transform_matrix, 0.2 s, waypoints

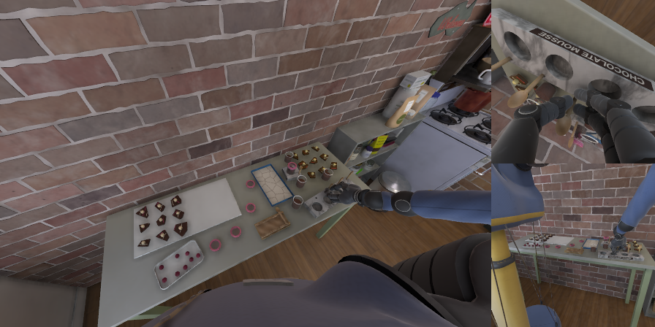R 539 -588 61, 66 6 -75, -48 80 -36, 0, tips 0 -11 177, 15 11 178, -15 11 178. Base. Camera 129 -26 883, 64 -12 -76, -19 -98 -1
matrix: -0.574 -0.482 0.662 0.539 -0.597 0.800 0.064 -0.588 -0.560 -0.359 -0.747 0.061; gripper: 0.000; thumb: 0.000 -0.011 0.177; index: 0.015 0.011 0.178; middle: -0.015 0.011 0.178
base: 0.000 0.000 0.000

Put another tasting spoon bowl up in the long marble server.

matrix: -0.574 -0.482 0.662 0.539 -0.597 0.800 0.064 -0.589 -0.560 -0.359 -0.747 0.062; thumb: 0.000 -0.012 0.177; middle: -0.015 0.012 0.178
